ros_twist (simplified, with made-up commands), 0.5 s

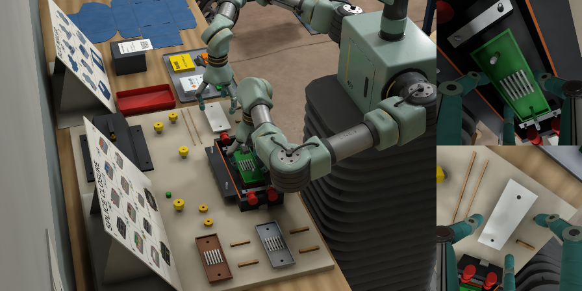R 424 -285 78, 0 0 -100, -100 0 0, 90, tips 0 -53 147, 46 27 147, -46 27 146. L 407 2 62, 2 1 -100, 100 -1 2, 69, tips 0 48 147, 35 -20 146, -33 -20 146. Base. Camera 851 1388 1291, -19 -76 -62, -96 26 -2

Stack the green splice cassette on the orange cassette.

right_twist: {linear: {x: 0.000, y: 0.000, z: 0.000}, angular: {x: 0.00, y: 0.00, z: 0.00}}
right_gripper: {position: 0.091}
right_thumb: {thumb_x: 0.000, thumb_y: 0.000, thumb_z: 0.000}
right_index: {index_x: 0.000, index_y: 0.000, index_z: 0.000}
right_middle: {middle_x: 0.000, middle_y: 0.000, middle_z: 0.000}
left_twist: {linear: {x: -0.001, y: 0.000, z: -0.002}, angular: {x: 0.00, y: 0.00, z: 0.00}}
left_gripper: {position: 0.076}
left_thumb: {thumb_x: 0.000, thumb_y: 0.037, thumb_z: 0.004}
left_index: {index_x: 0.013, index_y: -0.024, index_z: 0.004}
left_middle: {middle_x: -0.011, middle_y: -0.022, middle_z: 0.003}
cmd_vel: {linear: {x: 0.000, y: 0.000}, angular: {z: 0.000}}
